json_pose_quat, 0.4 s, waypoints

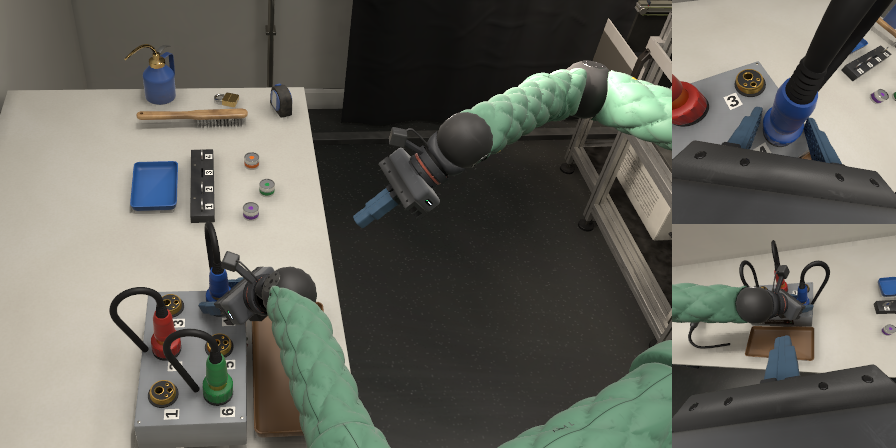R 627 431 311, 29 71 -64, 93 -37 0, 0. L 780 618 106, 75 14 -64, 18 -98 0, 59. Camera 45 1106 1183, 49 -51 -71, -67 -74 8
{"right": {"position": [0.627, 0.431, 0.311], "rotation": [0.236, -0.750, -0.507, -0.354], "gripper": 0.000}, "left": {"position": [0.780, 0.618, 0.106], "rotation": [0.040, -0.902, -0.081, -0.422], "gripper": 0.059}}

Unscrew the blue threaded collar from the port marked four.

{"left": {"position": [0.780, 0.619, 0.106], "rotation": [0.010, -0.906, -0.021, -0.422]}}
